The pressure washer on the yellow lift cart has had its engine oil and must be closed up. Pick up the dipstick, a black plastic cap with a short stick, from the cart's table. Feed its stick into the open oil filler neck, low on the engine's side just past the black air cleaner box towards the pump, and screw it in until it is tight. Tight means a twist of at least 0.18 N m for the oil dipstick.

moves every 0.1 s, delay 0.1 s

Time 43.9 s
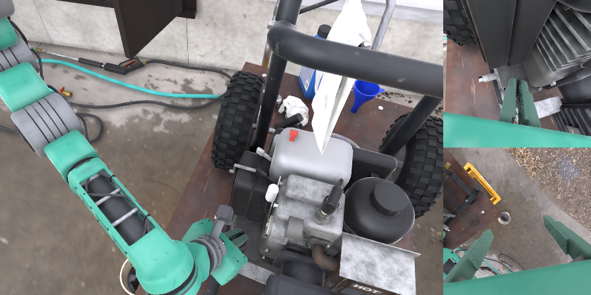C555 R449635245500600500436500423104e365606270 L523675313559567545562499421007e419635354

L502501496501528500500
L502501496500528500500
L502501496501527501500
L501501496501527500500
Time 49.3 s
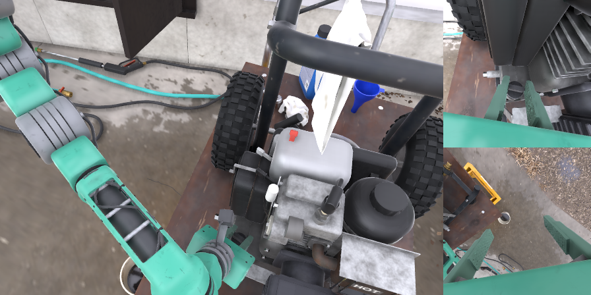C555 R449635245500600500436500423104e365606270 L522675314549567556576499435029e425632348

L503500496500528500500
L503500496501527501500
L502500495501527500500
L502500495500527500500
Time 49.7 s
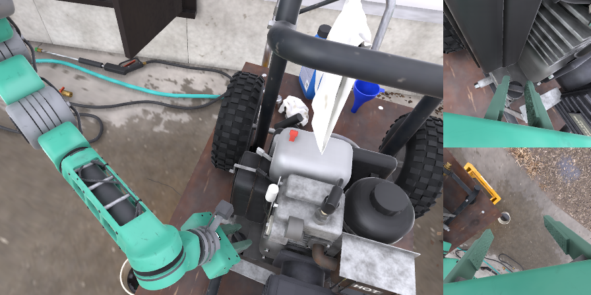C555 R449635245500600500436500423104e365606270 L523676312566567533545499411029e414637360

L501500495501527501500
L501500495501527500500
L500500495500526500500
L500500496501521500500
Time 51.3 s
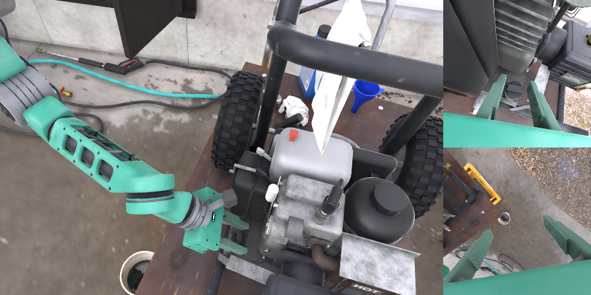C555 R449635245500600500436500423104e365606270 L524675309574567492489500401042e402638372

L500501502500486501500
L500500503500476500500
L500499505500469500500
L499498505500464500500
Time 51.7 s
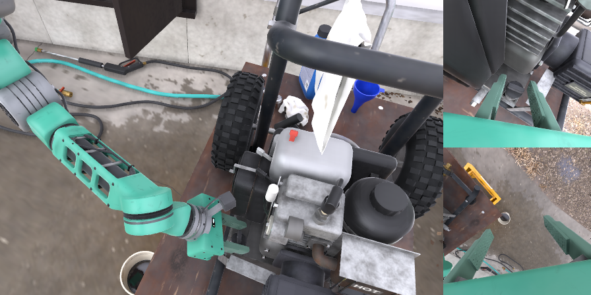C555 R449635245500600500436500423104e365606270 L524676311573567509513500401042e406638369

L498499506500461500500
L497499506500460500500
L496499505500460500500
L495500504500460500500
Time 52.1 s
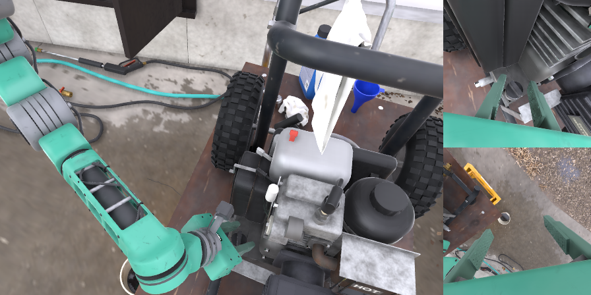C555 R449635245500600500436500423104e365606270 L522675313555567550567499426042e423633351

L495500503500461501500
L495500503500463501500
L495500502500467500500
L495500501500473500500
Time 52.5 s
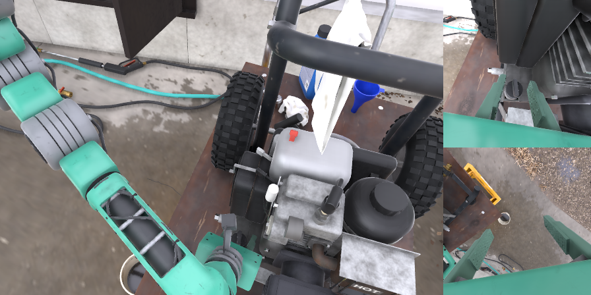C555 R450635244500600500436500423104e365606270 L521675314523567571595499470042e439621336

L496500500500480500460
L498500500500489501460
L499500500500496501460
L499500500
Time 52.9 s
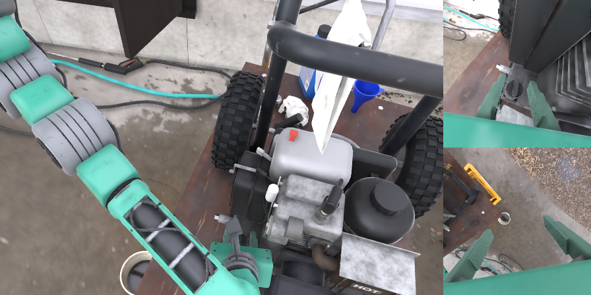C555 R450635244500600500436500423104e365606270 L520675314509567574599500489042e446615331

hold
L500501500500500500463
hold
hold
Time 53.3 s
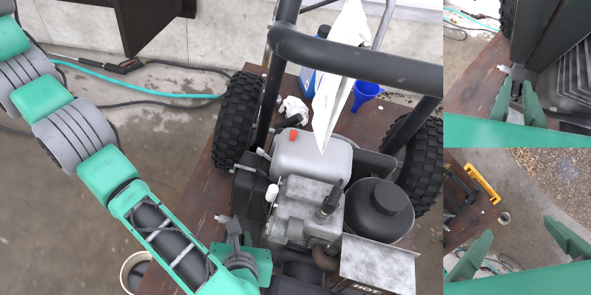C555 R449635245500600500436500423104e365606270 L519676315508567574599500489016e446615331

hold
hold
hold
hold
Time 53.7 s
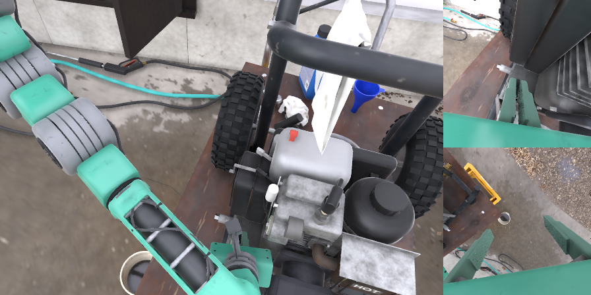C555 R449635245500600500436500423104e365606270 L519676315508567574599500489007e446615331

L501499500500506500500
L502499500499513500500
L504500499499520499500
L504500499500525500500
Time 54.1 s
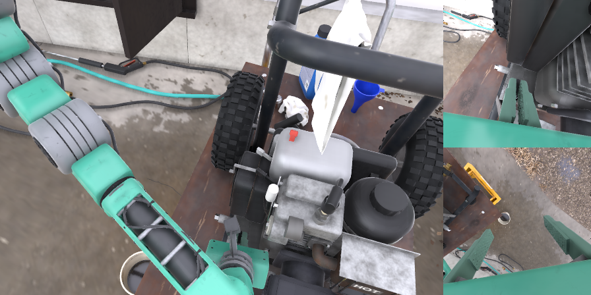C555 R449635245500600500436500423104e365606270 L520676314520567571596500473007e440620335

L504499498500527500500
L504499498500527500500
L504499498500527500500
L504500497501527501500
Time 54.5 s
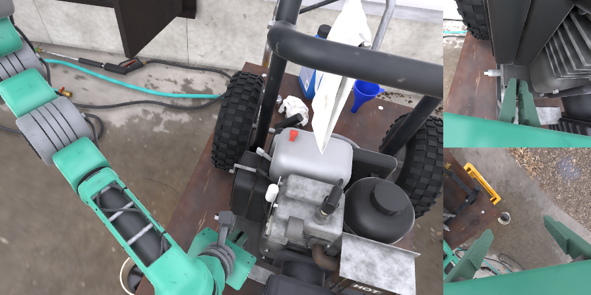C555 R449635245500600500436500423104e365606270 L522676314546567558579499439007e428629345

L504500497501528501500
L504500497501528500500
L504500496500528500500
L503500496500527500500
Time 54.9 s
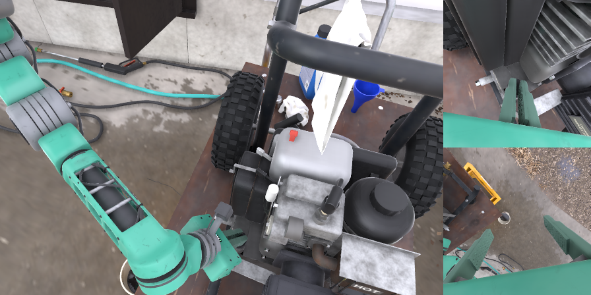C555 R449635245500600500436500423104e365606270 L523676312565567536549499413007e416635358

L503500496501527500500
L503500496501527500500
L502500495501527500500
L502500495501526500500
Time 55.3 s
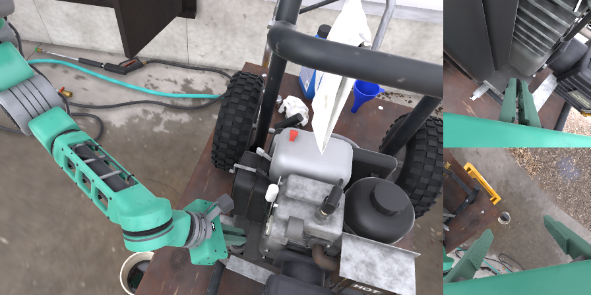C555 R449635245500600500436500423104e365606270 L523676311574567508512499401007e407637368

L502500496501521500500
L501499497500515500535
L501499498500508500500
hold
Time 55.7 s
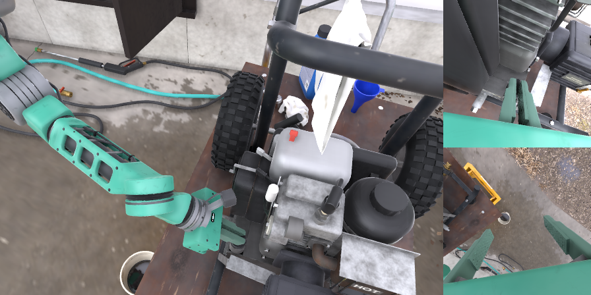C555 R449635245500600500436500423104e365606270 L523676310574567492489499401007e402637372

hold
hold
hold
hold
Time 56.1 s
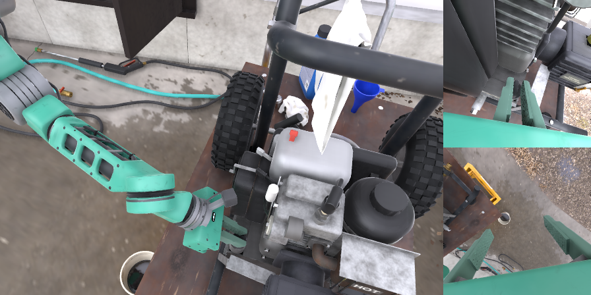C555 R450635244500600500436500423104e365606270 L524675309574567491489499401020e402637373

hold
hold
hold
L500500500500499500500
L500501501501493500500
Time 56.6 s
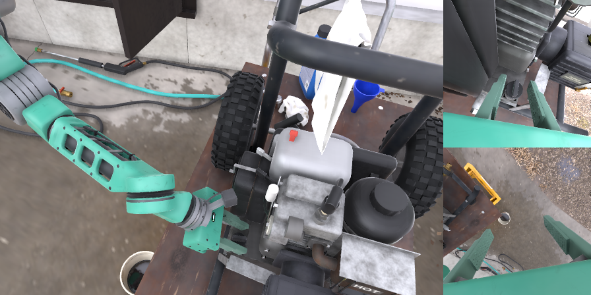C555 R449635244500600500436500423104e365606270 L524675309574567491489499401042e402637373

L500501502501486500500
L501499503500477500500
L500498505500469500500
L499498506500463500500
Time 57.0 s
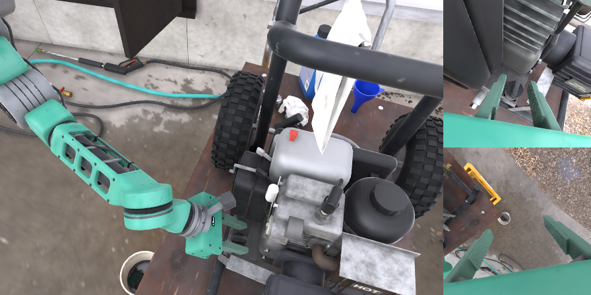C555 R449635245500600500436500423104e365606270 L524676311573567509512500401042e408637367

L498499505500461500500
L497499505500460500500
L496499505500460500500
L495500504500460500500
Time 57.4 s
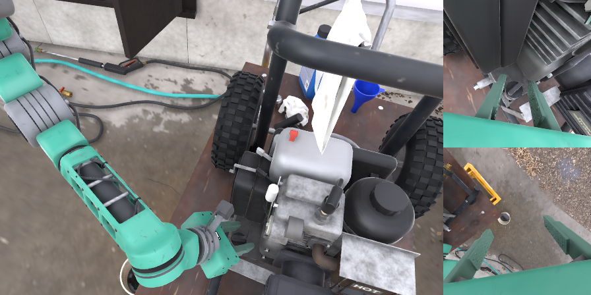C555 R449635244500600500436500423104e365606270 L523675313558567546562500422042e423632351

L495500503500461500500
L495500502500463501500
L495500502500467501500
L495500502500473500500
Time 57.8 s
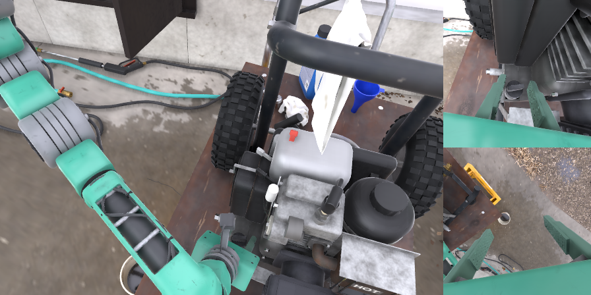C555 R449635244500600500436500423104e365606270 L521676314526567569594500465042e439621335

L496500501500480500460
L497500500499489500460
L499500500499496500460
Le501504500
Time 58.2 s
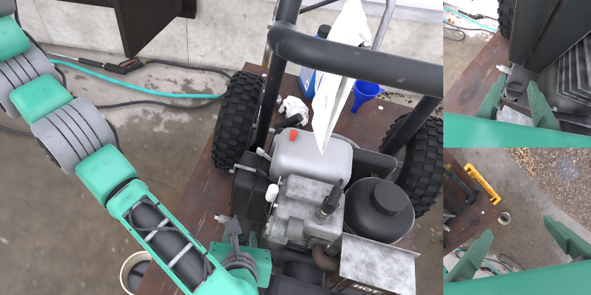C555 R450635244500600500436500423104e365606270 L520675314509567574599499488039e446615332

L500500500500500501465
hold
L500500500500500500500
hold
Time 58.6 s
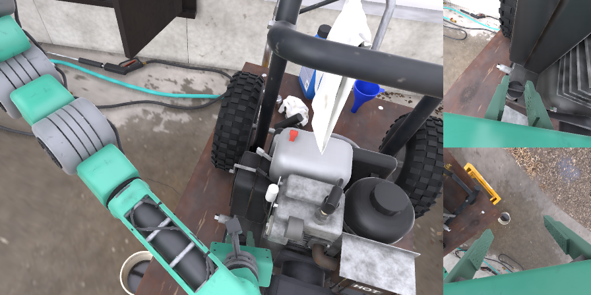C555 R449635245500600500436500423104e365606270 L519676315509567574599500489029e446616331

hold
hold
L501500499500506500500
L502500499500513500500
L504500499500520500500
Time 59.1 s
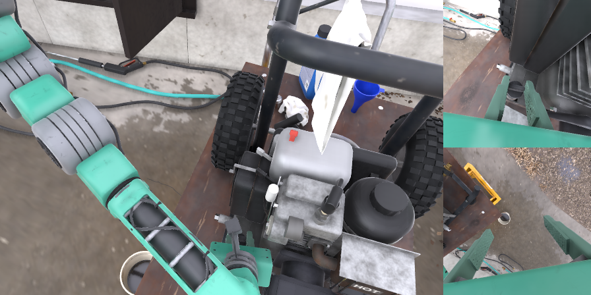C555 R450635245500600500436500423104e365606270 L519676315510567573599500486029e445616332

L504500499500525500500
L505500498500527500500
L504500498500528500500
L504500497500527500500
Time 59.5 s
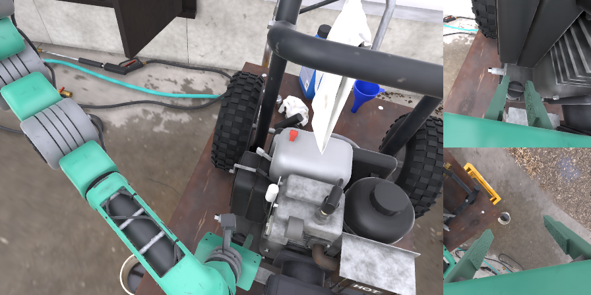C555 R449635245500600500436500423104e365606270 L521676314537567564587500451029e431627342

L504500497500527500500
L504500497500527500500
L504500496501527500500
L503500496501527500500
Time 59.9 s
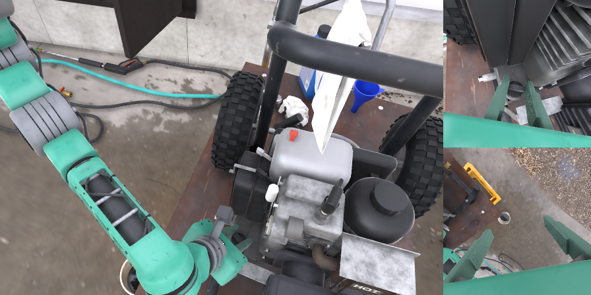C555 R449635245500600500436500423104e365606270 L522676313559567545562499421029e419634354

L503500496500527500500
L503500496500527500500
L502501495501527500500
L502501495501527500500
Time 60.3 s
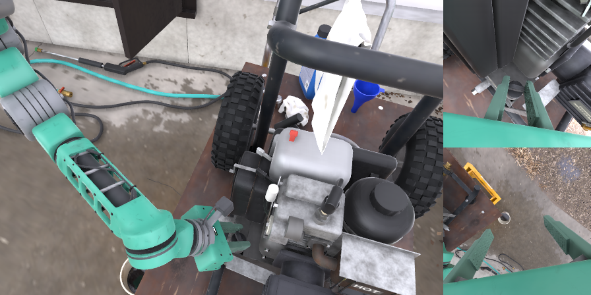C555 R449635245500600500436500423104e365606270 L523676312570567523532499405029e411636363

L502500495500526500500
L501500496500522500500
L501500497501516500513
L501500498501508500500
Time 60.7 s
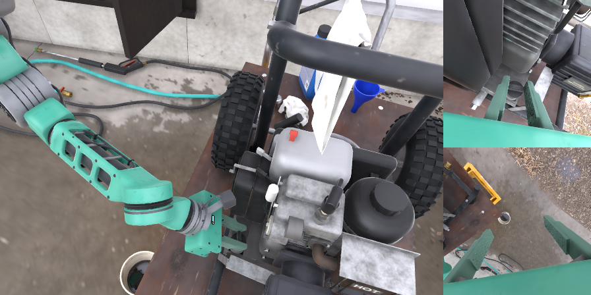C555 R449635245500600500436500423104e365606270 L523676310574567494493499400029e402637372

hold
hold
L501500499500500500500
hold
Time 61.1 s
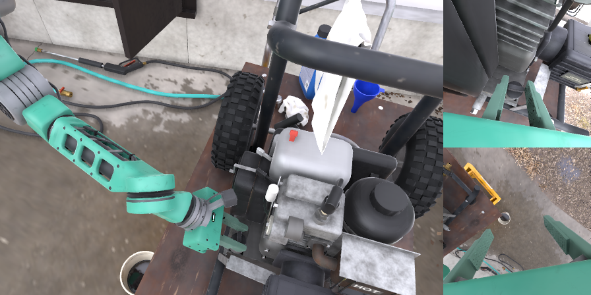C555 R449635244500600500436500423104e365606270 L524676309574567491488500401040e402637372

L500500501500499500500
L500501502500493500500
L500500502500485500500
L500500503500476500500
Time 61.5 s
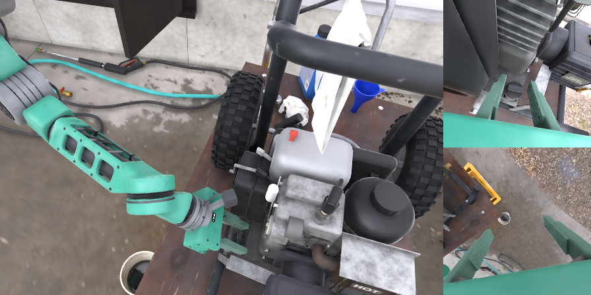C555 R449635245500600500436500423104e365606270 L524676310574567493492499400042e403637372

L500499504501469500500
L499499506501464500500
L498498506500461500500
L497499506500460500500
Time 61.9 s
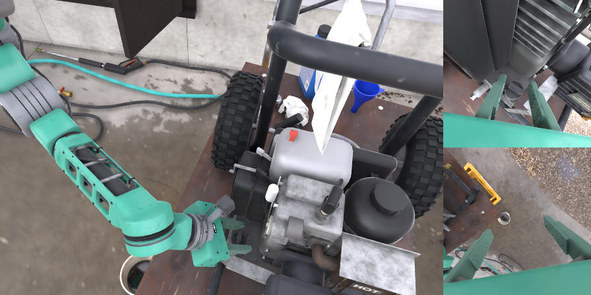C555 R449635245500600500436500423104e365606270 L523676312569567528538500407042e415635359

L496499504500460500500
L495500504500460501500
L494500503500461501500
L494500503500463500500
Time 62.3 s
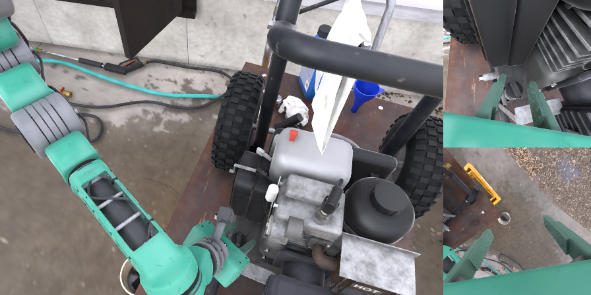C555 R449635244500600500436500423104e365606270 L522676314543567560581500442042e431627342

L495500502500467500500
L496500501500473500500
L497500500500481500460
L498500500499489500460
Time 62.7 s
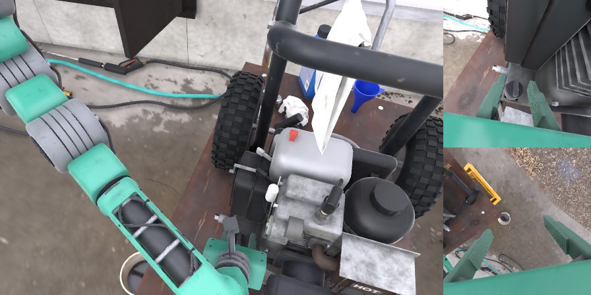C555 R450635244500600500436500423104e365606270 L520676314514566573598499482042e445616332

L498500501499495501460
L499500500
hold
L501500499500501500462
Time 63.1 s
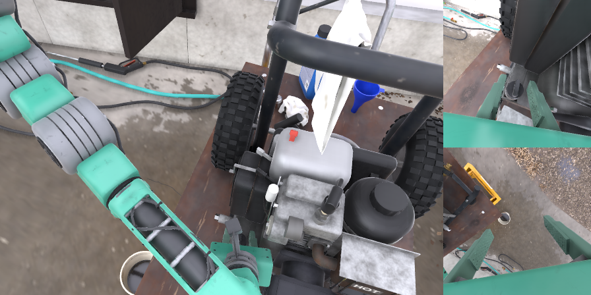C555 R449635245500600500436500423104e365606270 L519676315508567574599500489035e446615331

hold
hold
hold
hold
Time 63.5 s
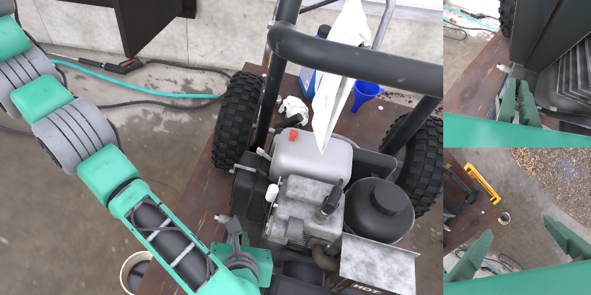C555 R449635245500600500436500423104e365606270 L519676315509567574599500488008e446615331

Re500499500 L501500500500506499500e492510505
L502500500500512499500
L504500499500520500500
L504500499500524500500
